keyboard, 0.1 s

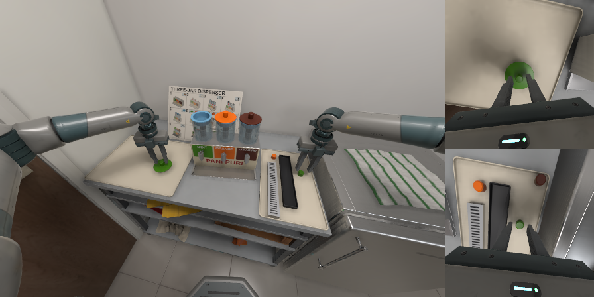R 374 531 447, 0 100 0, 98 0 -20, 41. L -303 536 499, 0 100 0, 99 0 11, 37. Base. Head 2 42. Camera 581, 0 67 74, 100 0 0

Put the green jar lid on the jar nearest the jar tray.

L> f3
